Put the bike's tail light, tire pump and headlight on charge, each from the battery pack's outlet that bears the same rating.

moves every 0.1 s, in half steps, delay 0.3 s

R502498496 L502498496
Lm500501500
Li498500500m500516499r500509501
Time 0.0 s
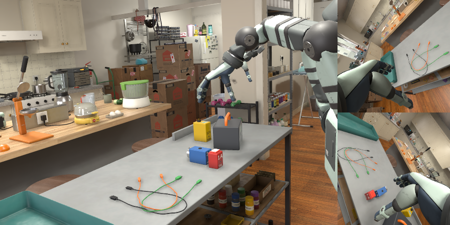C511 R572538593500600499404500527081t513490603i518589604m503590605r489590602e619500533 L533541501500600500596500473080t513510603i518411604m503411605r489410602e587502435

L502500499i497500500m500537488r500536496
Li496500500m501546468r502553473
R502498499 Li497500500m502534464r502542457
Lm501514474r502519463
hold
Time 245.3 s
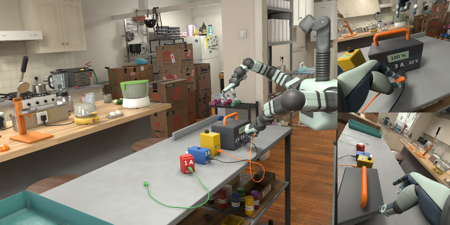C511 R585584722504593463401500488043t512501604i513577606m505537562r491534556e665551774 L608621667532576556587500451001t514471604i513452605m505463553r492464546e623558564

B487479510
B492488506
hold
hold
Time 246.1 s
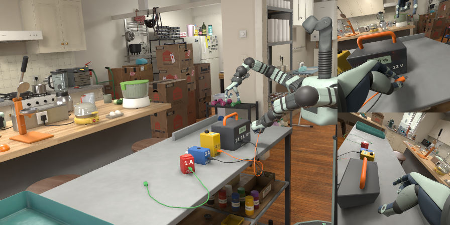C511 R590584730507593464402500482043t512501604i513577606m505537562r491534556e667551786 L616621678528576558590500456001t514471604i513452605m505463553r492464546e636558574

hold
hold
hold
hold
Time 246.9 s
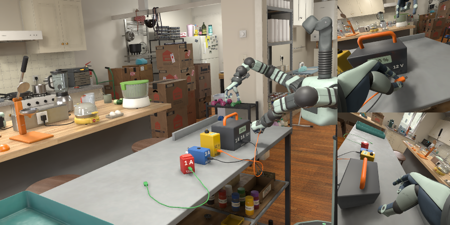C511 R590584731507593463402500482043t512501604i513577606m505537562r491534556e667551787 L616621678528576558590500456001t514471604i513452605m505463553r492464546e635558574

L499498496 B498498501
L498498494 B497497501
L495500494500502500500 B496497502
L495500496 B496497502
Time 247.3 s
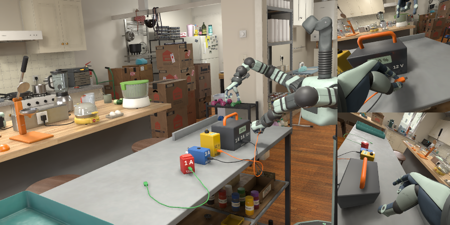C511 R591584731507593463402500482043t512501604i513577606m505537562r491534556e668551787 L616621678528576558590500456001t513471605i513452605m505463553r492464546e636558574

L495498494 B496496502
L491498491t501492498 B495496503
L491498491 B494495503
L491498491500502500500 B494495503
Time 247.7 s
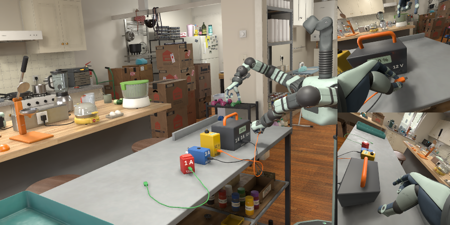C511 R592584732507593463402500481043t512501604i513577606m505537562r491534556e669551788 L616621679529576558590500456001t513471605i513452605m505463553r492464546e639558575

L491498491 B493494503
L487500489500502500500 B492494503
L487500489 B492494504
L489498488501502502500 B492493504
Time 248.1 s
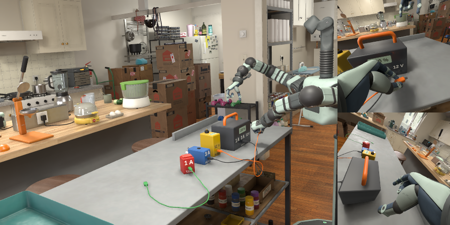C511 R594584733507593463402500481043t512501604i513577606m505537562r491534556e670551791 L616621678529576558590500456001t513471605i513452605m505463553r492464546e643558576

L486498488 B491492505
L486498488500502500500 B491492505
L486498488t502492497i501507498 B490492505
L483498487500502500500 B490492505
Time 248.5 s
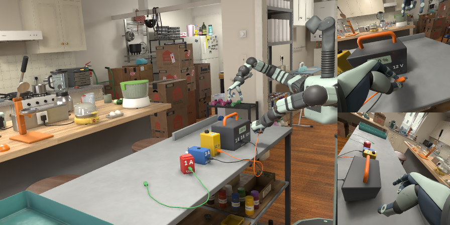C511 R596584735508593464402500479043t512501604i513577606m505537562r491534556e672551793 L616621678528576558590500456001t513471605i513452605m505463553r492464546e648558578

L483500487 B489491505
L482500486500502500500 B489491505
L482498486500504500500 B489491505
L482496486 B489491505
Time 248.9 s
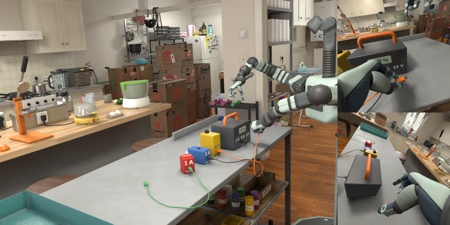C511 R599584737508593464402500478043t512501604i513577606m505537562r491534556e674551797 L616621679528576558590500456001t514471604i513451605m505463553r492464546e654558580

L481498484500502500500 B488490506
L481500484500502500500 B487489506
L481498484 B487489506
L479498485500502500500 B488490506
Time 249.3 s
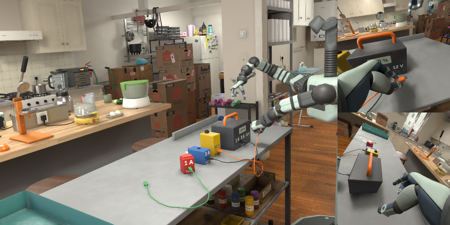C511 R603584741509593464403500476043t512501604i513577606m505537562r491534556e677551801 L616621678529576558590500456001t514471604i513451605m505463553r492464546e660558584

L478498484500504500500 B488490506
L478500484 B487489506
L478500484501502502500 B486489507
L479498485501502502500t500494498 B487489507
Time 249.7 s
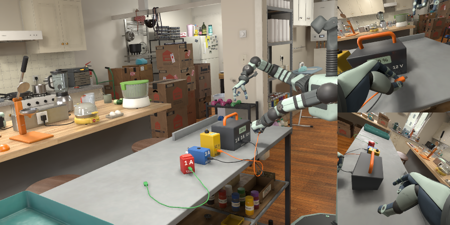C511 R606584744509593464403500474043t512501604i513577606m505537562r491534556e679551805 L616621679529576558590500456001t514471604i513451605m505463553r492464546e666558588

L481498484500502500500 B487489506
L478498484500504500500 B487489506
L478500484 B487489507
L480498482500502500500 B487489507
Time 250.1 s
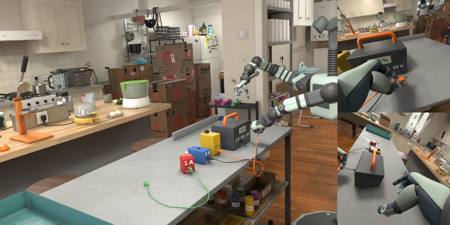C511 R610584747510593464404500473043t512501604i513577606m505537562r491534556e682551810 L616621679528576558590500456001t514471604i513451605m505463553r492464546e673559593

L480498482500502500500 B486489506
L478498484500502500500 B486489506
L479498485500502500500 B487489507
L479498485500504500500 B487489507
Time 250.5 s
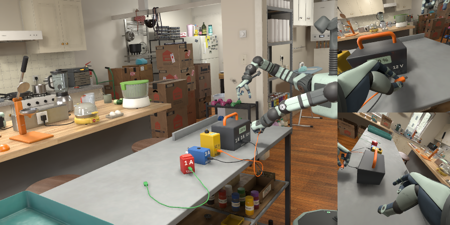C511 R614584750511593464404500471043t512501604i513577606m505537562r491534556e684551815 L616621679529576558590500456001t514471604i513451605m505463553r492464546e678559600

L478500484 B487489506
L481500484500502500500 B488489506
L482498486 B488490506
L482498486501502502500 B488490506
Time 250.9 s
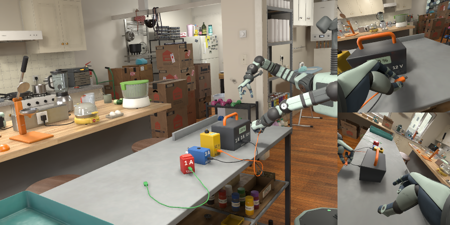C511 R618584754512593465405500469043t512501604i513577606m505537562r491534556e687551820 L616621679529576558590500456001t514471604i513451605m505463553r492464546e683560607

L481498484 B488490505
L482498486500502500500 B488491505
L483498487500504500500 B489491506
L484498485 B489491506
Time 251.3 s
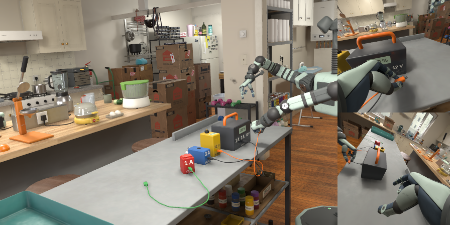C511 R621584757512593465406500467043t512501604i513577606m505537562r491534556e689551824 L616621679528576558590500456001t514471604i513451605m505463553r492464546e687561613

L483500487498502501500 B489491505
L485500489 B490491505
L486498488500502500500 B490492505
L486498488 B491492504
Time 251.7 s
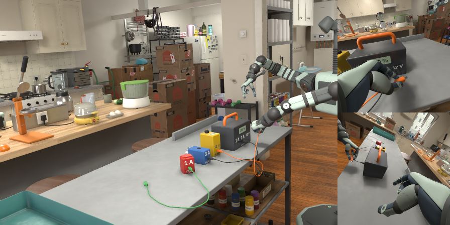C511 R624584760513593465406500465043t512501604i513577606m505537562r491534556e691551828 L616622679529576558589500455001t514471604i513451605m505463553r492464546e690562620

L486498488 B491493504
L487498489500502500500t499493498i501508497 B492493504
L490500490 B492494504
L490498490 B493494504
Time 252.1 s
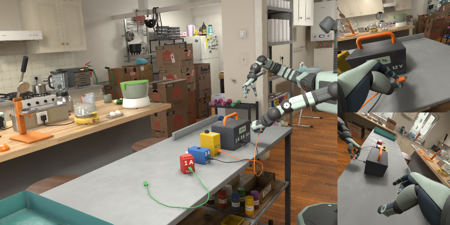C511 R626584763513593465407500464043t512501604i513577606m505537562r491534556e692551832 L616621679529576558590500456001t514471604i513451605m505463553r492464546e693563627

L491498491 B493494503
L493498493500502500500 B493494503
L493498493 B494495503
L494498495 B495496503
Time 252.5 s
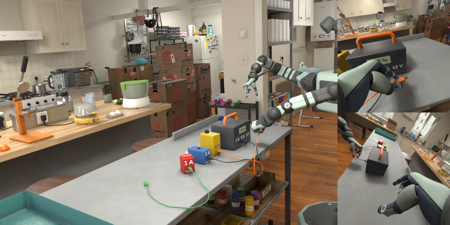C511 R629584765514593465407500463043t512501604i513577606m505537562r491534556e693551835 L616621679529576558590500456001t513471604i513452605m505463553r492464546e694565632

L495500494 B496497502
L497500492 B496497502
L498498494501502502500 B496497501
L498498497t501493498 B497497501
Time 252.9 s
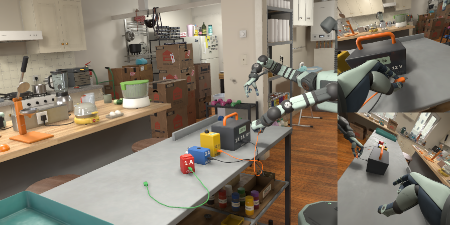C511 R630584766514593465407500462043t512501604i513577606m505537562r491534556e694551837 L616621680529576558590499456001t513471604i513452605m505463553r492464546e695566637

B498498501
L500498497
B499499501
hold
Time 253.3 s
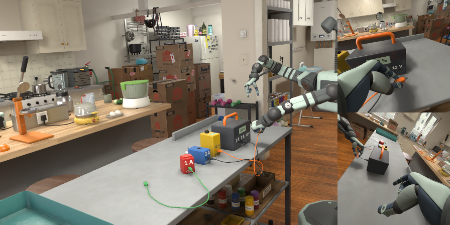C511 R631584767514593465408500462043t512501604i513577606m505537562r491534556e695551838 L616621680529576558589500455001t513471604i513452605m505463553r492464546e695567639

hold
hold
hold
hold
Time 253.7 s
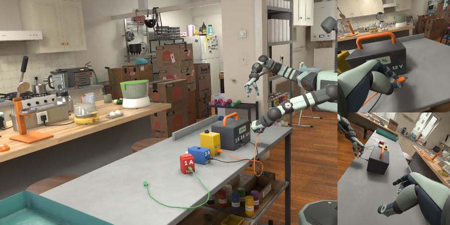C511 R631584767514593466408500462043t512501604i513577606m505537562r491534556e695551838 L616621679529576558589500455001t513471604i513452605m505463553r492464546e696568640

L504498499500496500500
L506500501500492500500
L507502500500484500500
L507502500500476500500
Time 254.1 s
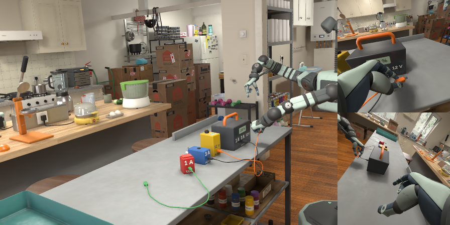C511 R631584767514593466408500462043t512501604i513577606m505537562r491534556e695551838 L616621680528576558590500457001t513471604i513452605m505463553r492464546e696567639

R503498498 L508502501500470500500
R501498494 L510504503500468500500
R494500485503502500500 L509504506501466502500
R486502471504506502500 L508504504501464502500
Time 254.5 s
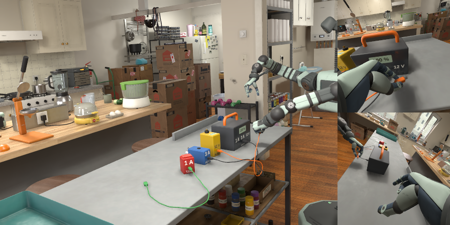C511 R631584767514593466408500462043t512501604i513577606m505537562r491534556e695551838 L617622680518576562596500472001t513471604i513452605m505463553r492464546e700565632

R475502452507508503500 L508506501500464500500
R465502434507510503500 L508504501500466500500
R458506422508514504500 L508506504500466500500
R456506416511516505500 L508506504500466500500
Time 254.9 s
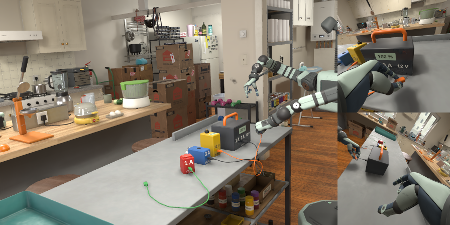C511 R626584759512594469406501466043t512501604i513577606m505537562r491534556e691545833 L618624681499576565600500501001t513471604i513452605m505463553r492464546e706563626

R455504414511514505500 L509504506500466500500t502493498
R454504412509514506500 L511504505500464500500
R453506415509516509500 L509504506500464500500e495508504
R453506415509516509500 L507504507500466500500
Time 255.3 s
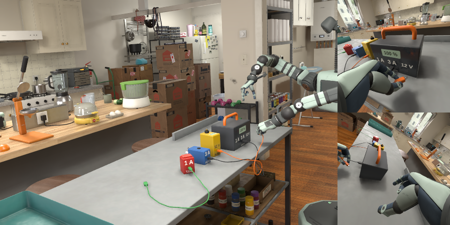C511 R615586741507597475403501476043t512501604i513577606m505537562r491534556e680533815 L619625682482576563596500527002t514471604i513452605m505463553r492464546e707562624

R455506414510514510500 L507508507500466500500
R456506416509514513500 L507506507500464500500
R456506416509516513500e477512376 L509506506500464500500
R456506418509516513500e483524374 L507504507500466500500
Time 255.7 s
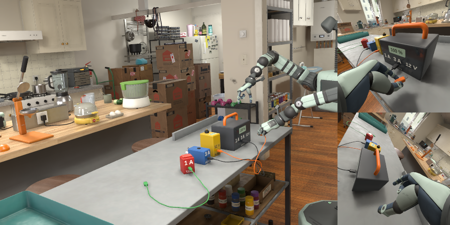C511 R605587725500598481401497486043t512501604i513577606m505537562r491534556e671527791 L619626683468576557587500549002t514471604i513452605m505463553r492464546e706563625

R458510422509514513500 L504508509500470500500
R461516429507512513500 L499510513500474500500t501492498i502508497
R470520445504508509500 L495514514500480500500i501507497
R477522462504506505500 L493514515500486500500
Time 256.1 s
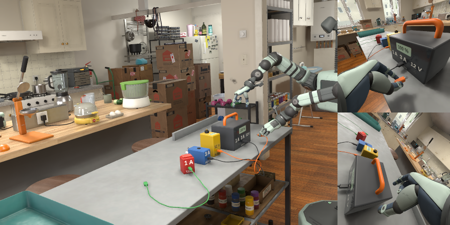C511 R594589705488599490401488498043t512501604i513577606m505537562r491534556e668531764 L620628685454576546571500571002t514471604i513452605m505463553r492464546e701564631

R488520479 L492510513
R496514491 L494508509t500493498
R499504498 L498504504
hold
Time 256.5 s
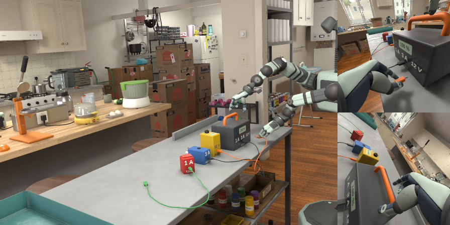C511 R589594698485599493401485502043t512501604i513577606m505537562r491534556e668539749 L618631687450575543564499577001t514471604i513451605m505463553r492464546e697566638

R502500503
hold
hold
hold
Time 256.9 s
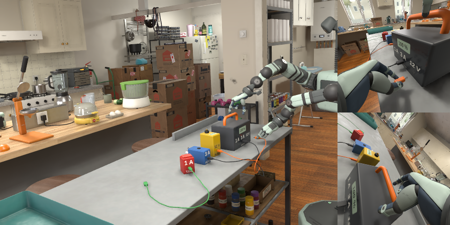C511 R588595697484598492401484502043t512501604i513577606m505537562r491534556e668539748 L617632687450575543564500576001t514471604i513451605m505463553r492464546e696567638

L502498503
R504498505
hold
hold
hold
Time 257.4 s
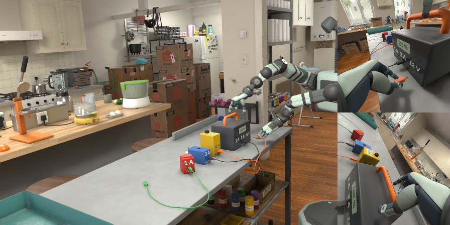C511 R588595698484598492401484502043t512501604i513577606m505537562r491534556e668539748 L617632687450575543564500576001t514471604i513451605m505463553r492464546e696567639

hold
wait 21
Lt502493498
R503502500496500498500
R499512496490500490500
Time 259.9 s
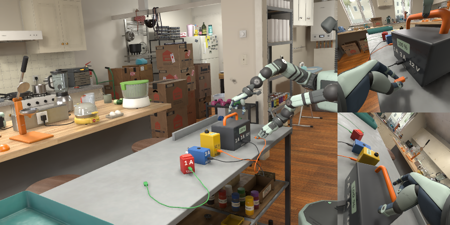C511 R588595698484598492401485502043t512501604i513577606m505537562r491534556e668539748 L617632687450575543564500576001t514471604i513451605m505463553r492464546e696567639

R497522492485500483500
R496530491483498480500 L501498502
R499536491484498482500 L497500502499498498500
R501532494490500490500i501497500 L490502500498496497500
